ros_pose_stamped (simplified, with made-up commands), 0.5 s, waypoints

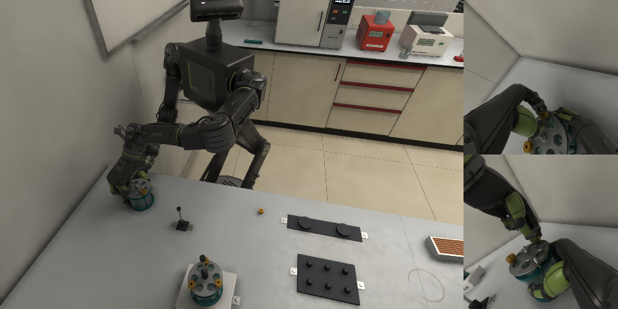R 516 85 37, 30 88 -36, 95 -28 12, 72, tips 15 10 125, 20 103 125, 4 91 126, -13 93 122, -27 93 108. L 553 68 100, 0 0 -100, -100 -9 0, 11, tips 15 -33 124, 23 -59 124, 6 -59 125, -10 -40 59, -21 -39 53. Base. Camera 726 740 824, -54 -49 -69, -68 73 1
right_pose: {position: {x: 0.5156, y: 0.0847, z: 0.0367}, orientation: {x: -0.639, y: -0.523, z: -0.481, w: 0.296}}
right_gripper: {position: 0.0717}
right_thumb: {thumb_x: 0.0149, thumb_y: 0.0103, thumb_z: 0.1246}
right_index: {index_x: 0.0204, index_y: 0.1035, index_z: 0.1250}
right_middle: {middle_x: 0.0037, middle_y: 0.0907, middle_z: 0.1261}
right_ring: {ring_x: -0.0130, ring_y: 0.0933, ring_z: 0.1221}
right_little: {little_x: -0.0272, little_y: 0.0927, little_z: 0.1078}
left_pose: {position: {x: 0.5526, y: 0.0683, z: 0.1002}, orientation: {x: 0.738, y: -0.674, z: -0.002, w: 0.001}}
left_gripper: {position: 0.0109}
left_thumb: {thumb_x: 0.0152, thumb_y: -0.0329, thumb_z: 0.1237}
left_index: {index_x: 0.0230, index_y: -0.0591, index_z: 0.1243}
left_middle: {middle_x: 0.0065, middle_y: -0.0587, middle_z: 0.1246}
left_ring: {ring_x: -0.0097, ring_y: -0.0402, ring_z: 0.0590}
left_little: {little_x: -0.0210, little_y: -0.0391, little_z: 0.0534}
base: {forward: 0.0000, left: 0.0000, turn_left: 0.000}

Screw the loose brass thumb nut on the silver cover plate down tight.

right_pose: {position: {x: 0.5146, y: 0.0855, z: 0.0366}, orientation: {x: -0.639, y: -0.525, z: -0.480, w: 0.293}}
right_gripper: {position: 0.0566}
right_thumb: {thumb_x: 0.0148, thumb_y: 0.0353, thumb_z: 0.1217}
right_index: {index_x: 0.0222, index_y: 0.0918, index_z: 0.1283}
right_middle: {middle_x: 0.0037, middle_y: 0.0817, middle_z: 0.1254}
right_ring: {ring_x: -0.0126, ring_y: 0.0901, ring_z: 0.1222}
right_little: {little_x: -0.0271, little_y: 0.0928, little_z: 0.1077}
left_pose: {position: {x: 0.5552, y: 0.0695, z: 0.1018}, orientation: {x: 0.411, y: -0.911, z: -0.001, w: 0.002}}
left_gripper: {position: 0.0000}
left_thumb: {thumb_x: 0.0161, thumb_y: -0.0459, thumb_z: 0.1197}
left_index: {index_x: 0.0225, index_y: -0.0567, index_z: 0.1236}
left_middle: {middle_x: 0.0064, middle_y: -0.0543, middle_z: 0.1226}
left_ring: {ring_x: -0.0098, ring_y: -0.0412, ring_z: 0.0567}
left_little: {little_x: -0.0213, little_y: -0.0411, little_z: 0.0510}
base: {forward: -0.0003, left: 0.0004, turn_left: 0.000}
